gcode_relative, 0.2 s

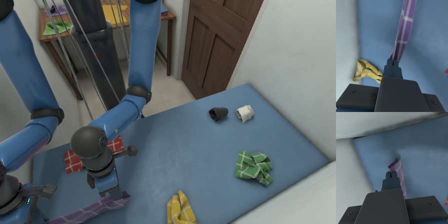R 553 -245 886, 32 2 -95, -95 -6 -32, 2. L 541 -38 884, 32 2 -95, -95 -6 -32, 2. Base. Camera 694 63 1444, -56 22 -79, 34 94 2

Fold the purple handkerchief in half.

T1 G91 G1 X-2.1 Y0.8 Z0.8 A0.1 B-0.5 C-0.4 S0.0
T2 G91 G1 X-1.2 Y0.3 Z0.6 A-0.1 B0.0 C-0.2 S4.1
